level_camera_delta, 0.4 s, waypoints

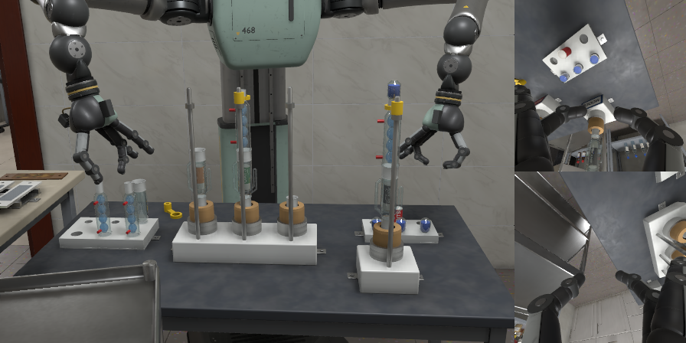R -300 327 1053, 24 96 -13, 50 -1 87, 45, tips 0 -32 145, 23 101 131, 0 31 147, -23 102 129. L 411 408 1275, -17 97 -18, 75 1 -66, 35, tips 0 27 129, 23 -100 131, 0 -25 130, -23 -102 129. Base. Camera 611, -1 31 95, 100 3 0

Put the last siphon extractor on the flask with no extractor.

R500501499500500500501t500499500i500503497m500500500r500501500 L499500499500500500501t500500500i500497497m500499500r500501500 B470525443
